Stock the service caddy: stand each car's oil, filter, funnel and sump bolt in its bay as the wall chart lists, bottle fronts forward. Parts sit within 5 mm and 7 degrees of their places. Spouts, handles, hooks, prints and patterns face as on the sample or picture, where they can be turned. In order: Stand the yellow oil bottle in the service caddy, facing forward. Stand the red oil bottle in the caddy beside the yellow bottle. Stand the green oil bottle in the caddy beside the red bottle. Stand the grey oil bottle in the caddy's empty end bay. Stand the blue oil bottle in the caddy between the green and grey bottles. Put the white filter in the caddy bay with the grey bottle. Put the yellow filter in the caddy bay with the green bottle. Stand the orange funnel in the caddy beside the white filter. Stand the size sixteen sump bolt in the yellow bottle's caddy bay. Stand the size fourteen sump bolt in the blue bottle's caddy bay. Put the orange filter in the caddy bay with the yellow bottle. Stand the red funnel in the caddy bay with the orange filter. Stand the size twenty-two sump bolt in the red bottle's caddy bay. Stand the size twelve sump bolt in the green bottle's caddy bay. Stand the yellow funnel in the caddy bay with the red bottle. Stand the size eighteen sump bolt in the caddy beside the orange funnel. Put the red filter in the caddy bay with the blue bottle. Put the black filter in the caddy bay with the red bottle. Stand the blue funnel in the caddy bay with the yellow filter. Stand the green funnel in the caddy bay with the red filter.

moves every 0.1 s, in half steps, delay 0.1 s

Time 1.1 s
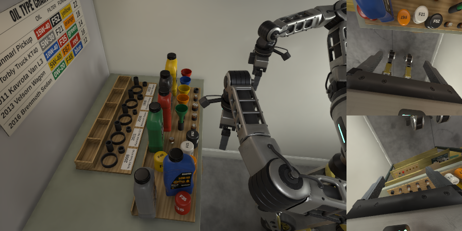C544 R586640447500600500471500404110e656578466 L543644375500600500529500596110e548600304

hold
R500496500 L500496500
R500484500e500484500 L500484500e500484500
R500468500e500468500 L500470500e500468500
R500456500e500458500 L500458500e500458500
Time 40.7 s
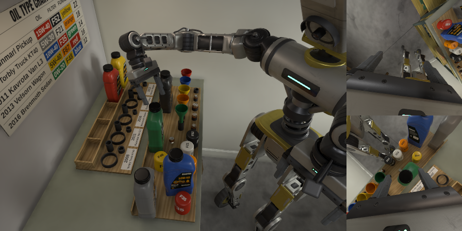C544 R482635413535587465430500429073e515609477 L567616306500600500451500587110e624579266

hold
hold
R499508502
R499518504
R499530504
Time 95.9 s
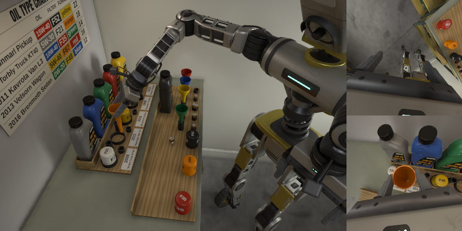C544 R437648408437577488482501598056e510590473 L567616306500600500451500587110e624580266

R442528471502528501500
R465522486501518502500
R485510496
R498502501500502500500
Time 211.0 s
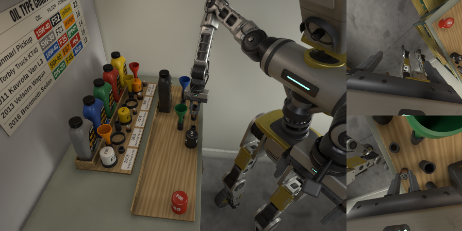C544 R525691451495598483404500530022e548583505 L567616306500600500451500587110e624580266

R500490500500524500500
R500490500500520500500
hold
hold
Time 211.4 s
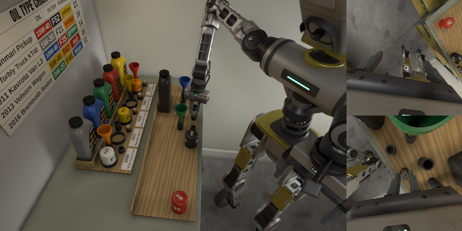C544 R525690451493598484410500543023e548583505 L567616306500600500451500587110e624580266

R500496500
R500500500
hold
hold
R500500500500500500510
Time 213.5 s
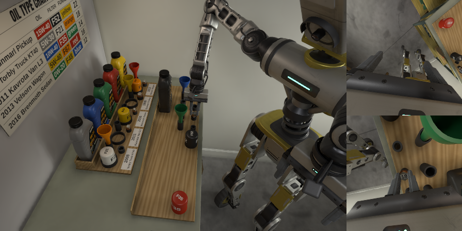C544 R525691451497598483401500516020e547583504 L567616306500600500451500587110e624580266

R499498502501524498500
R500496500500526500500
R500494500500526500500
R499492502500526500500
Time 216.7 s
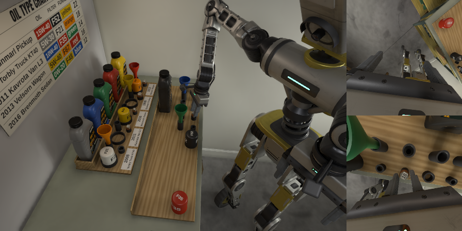C544 R525690452483598495473500596032e548587505 L567616306500600500451500587110e624580266

R502506499500470500500
R502506501500452500500e506496502
R500504500500438500500
R501502498500432500500
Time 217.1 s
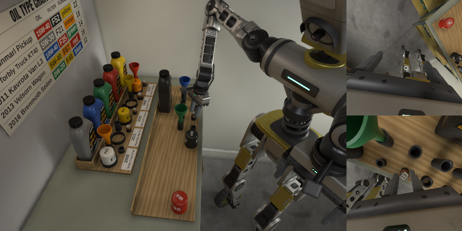C544 R525691452486598490442500581031e549586505 L567616306500600500451500587110e624580266

R502502499500434500500
R500500500499444502500
R500500500498456499500
R502500501500476500500
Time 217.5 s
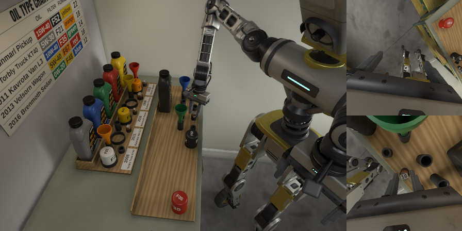C544 R525691451492598485413500550031e548584505 L567616306500600500451500587110e624580266

hold
hold
hold
R500500500500500500469
hold
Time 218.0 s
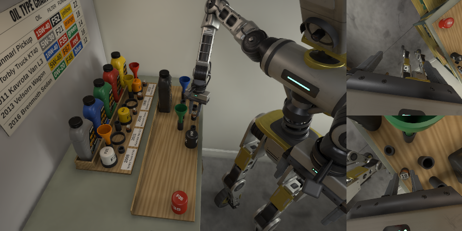C544 R525691451492598485412500547031e548584505 L567616306500600500451500587110e624580266

hold
hold
R500500500500502500500
R500500500498508499500
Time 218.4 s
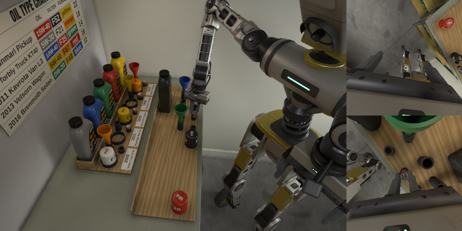C544 R525691451491598485412499547020e548584505 L567616306500600500451500587110e624580266

R500500500499514498500
R500500500501518498500
R500500500500518500500
R500498500500518500500
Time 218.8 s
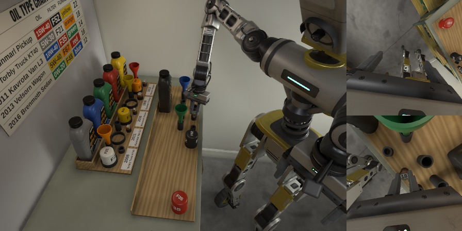C544 R525691451490598486415500553020e548584505 L567616306500600500451500587110e624580266

R500498500498518499500
R500498500499518498500
R500496500501518498500
R500496500500518500500
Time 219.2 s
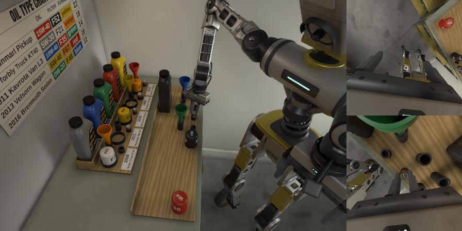C544 R525691451489599487422500563021e548584505 L567616306500600500451500587110e624580266

R500494500500518500500
R500494500500518500500
R500494500498518499500
R500494500498516499500
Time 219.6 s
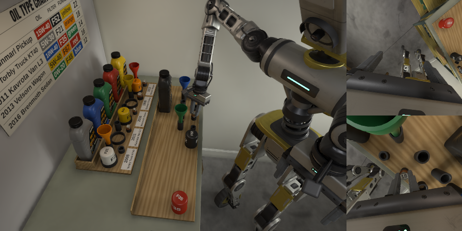C544 R525691451488599488429500570021e548585505 L567616306500600500451500587110e624580266

R500494500500516500500
R500494500500518500500
R500494500500518500500
R500494500500518500500
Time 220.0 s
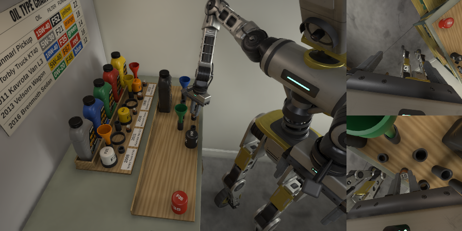C544 R525691451487598489436500577021e548585505 L567616306500600500451500587110e624580266

R500494500500518500500
R500494500500516500500
R500494500500516500500
R500494500500518500500
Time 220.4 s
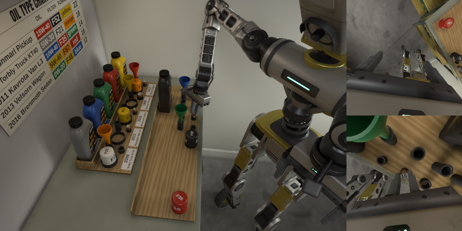C544 R525691451485598491445500583021e548586505 L567616306500600500451500587110e624580266

R500494500500518500500
R500494500500518500500
R500494500500518500500
R500494500500518500500
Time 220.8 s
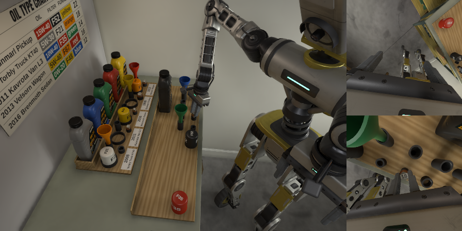C544 R525691451485598492453500588021e548586505 L567616306500600500451500587110e624580266

R500494500500518500500
R500494500500518500500
R500494500500518500500
R500494500500518500500
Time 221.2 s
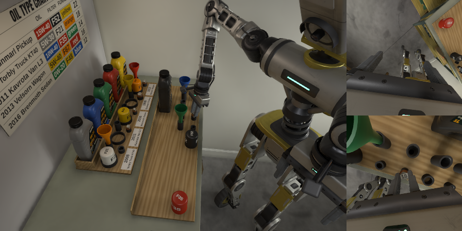C544 R525691451484598494462500593021e548587505 L567616306500600500451500587110e624580266

R500494500500518500500
R500494500500518500500
R500494500500518500500
R500494500500516500500
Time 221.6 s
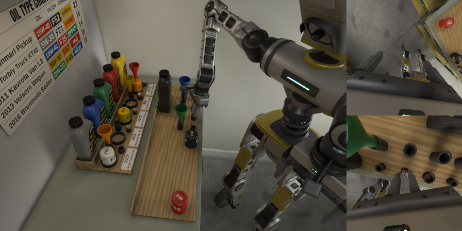C544 R525691452483598495472500596021e547587505 L567616306500600500451500587110e624580266

R500494500500516500500
R500494500500518500500
R500494500500518500500
R500494500500518500500
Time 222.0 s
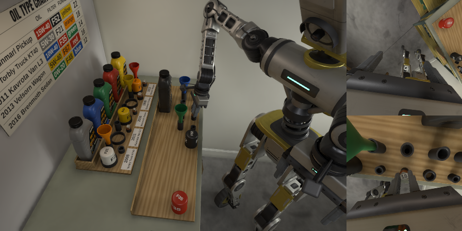C544 R525691452483598497481500598021e547588505 L567616306500600500451500587110e624580266

R500494500500518500500
R502494501500518500500
R502494501500518500500
R502494501500518500500
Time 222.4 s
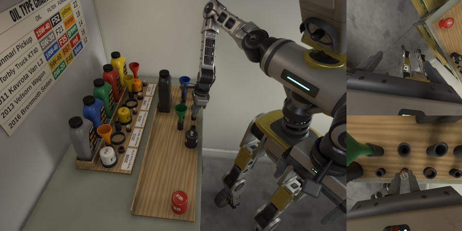C544 R525691452483598499492500600021e546589505 L567616306500600500451500587110e624580266

R502494501500514500500
hold
hold
R500494500500510500500
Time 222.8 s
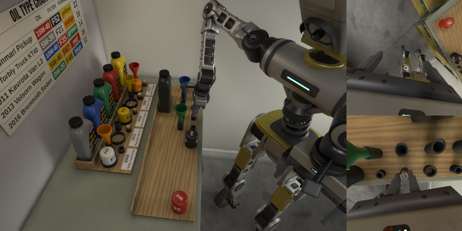C544 R525691452482598500499500600021e546589505 L567616306500600500451500587110e624580266

R500494500500514500500
R500492500500516500500
R502492501500518500500
R502492501500518500500
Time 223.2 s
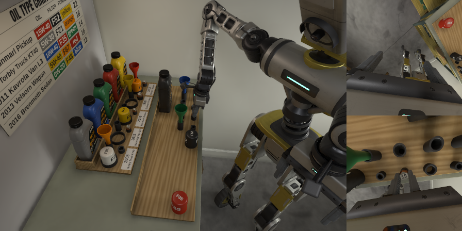C544 R525691452483598501507500600022e546590505 L567616306500600500451500587110e624580266

R502492501500518500500
R502492501500518500500
R500492500500518500500
R500492500500518500500
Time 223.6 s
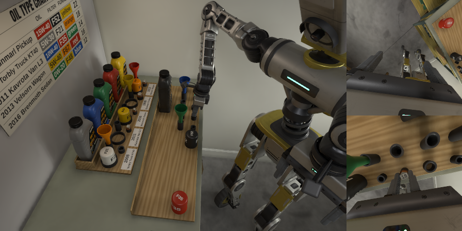C544 R525691452483599504520500598022e545590504 L567616306500600500451500587110e624580266

R500492500500518500500
R502492501500518500500
R502492501500518500500
R502494501500516500500
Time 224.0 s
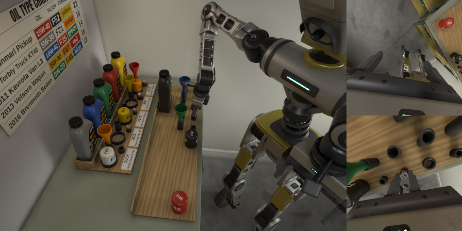C544 R525691452484599505530500595023e544591504 L567616306500600500451500587110e624580266

R502494501500516500500
R502494501500518500500
R502494501500518500500
R500494500502516501500
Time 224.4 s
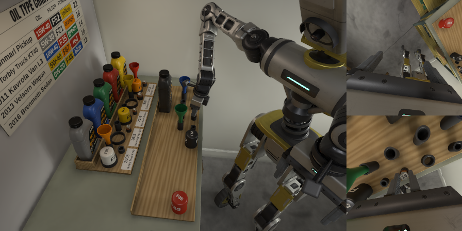C544 R525690452485599507540500591023e544591504 L567616306500600500451500587110e624580266

R500494500502516501500
R500494500500518500500
R502494501500518500500
R501494502499516502500
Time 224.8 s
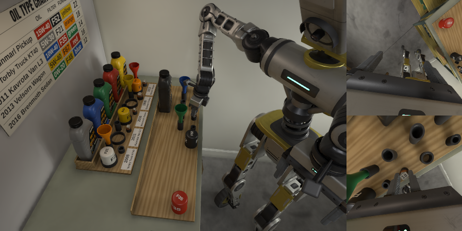C544 R525690452486599509552500585023e543592503 L567616306500600500451500587110e624580266

R502494501500516500500
R502494501500516500500
R500496500502516501500
R502496501502516501500
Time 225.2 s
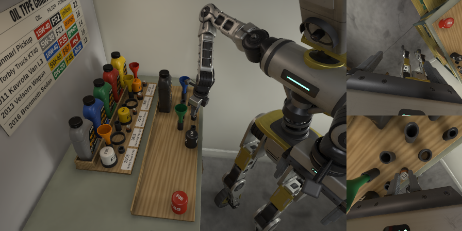C544 R525690452486599510560500580023e542593503 L567616306500600500451500587110e624580266

R501496502500516500500
R501496502500516500500
R502496501500516500500
R502496501500514500500
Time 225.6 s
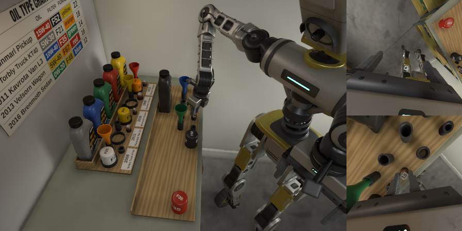C544 R525690452487599512569500572023e542593503 L567616306500600500451500587110e624580266

R502496501501514498500
R501496502502516499500
R501496502502516501500
R501496502500514500500
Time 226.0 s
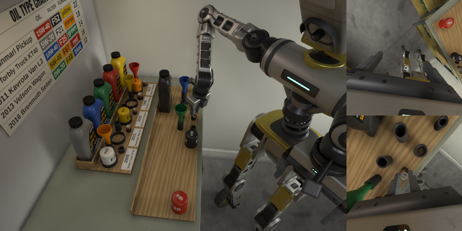C544 R525690452489599513578500563022e541594502 L567616306500600500451500587110e624580266

R502496501500514500500
R502496501502514501500
R502496501502514499500
R502496501501514498500
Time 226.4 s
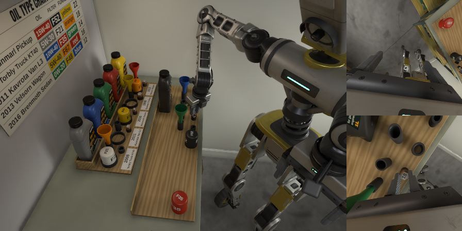C544 R525690452490598514584500555022e540594502 L567616306500600500451500587110e624580266

R502496501500512500500
R502496501500508500500
hold
hold
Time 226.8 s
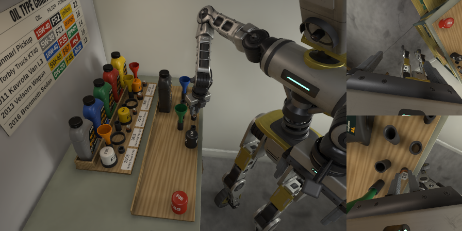C544 R525690452492599515588500548021e540594502 L567616306500600500451500587110e624580266

R502498501502498501511
R502500501502496501500
R500502500500486500500
R498506499500472500500
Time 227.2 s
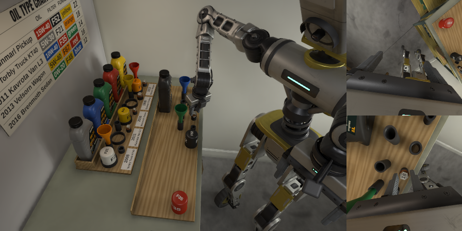C544 R525690452491598515587500550032e540594502 L567616306500600500451500587110e624580266

R498506499500456500500
R499504498500442500500
R499500498500438500500e516494509 Le500498500
R501500498498436499500
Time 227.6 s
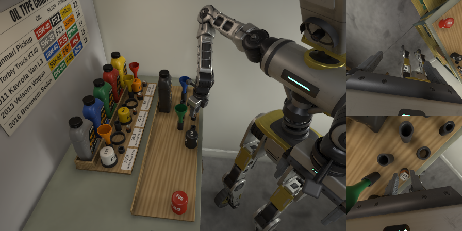C544 R525691452487598511563500578032e541594502 L567616306500600500451500587110e624580266

R501500498498436499500
R500500500500438500500
R498500499499450502500
R500500500499466502500
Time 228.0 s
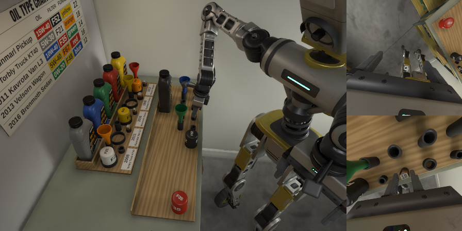C544 R525691451483598503517500599032e545591505 L567616306500600500451500587110e624580266

R500500500500484500500
hold
hold
R500498500500500500500
hold
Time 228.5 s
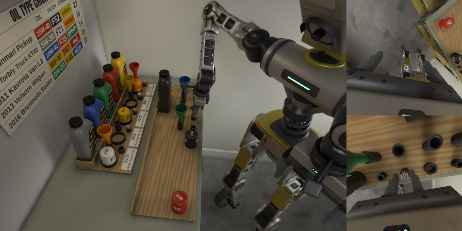C544 R525691452483598502510500600032e546590505 L567616306500600500451500587110e624580266

R500500500
R500500500500500500469
hold
hold
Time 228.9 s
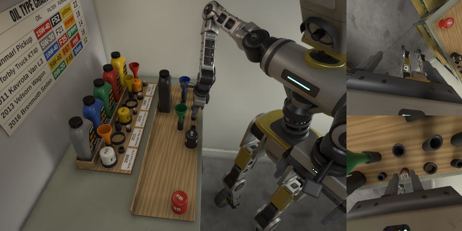C544 R525691452483598502510500600023e546590505 L567616306500600500451500587110e624580266

hold
hold
R501500498500494500500
R501500498500488500500
R501500498500486500500
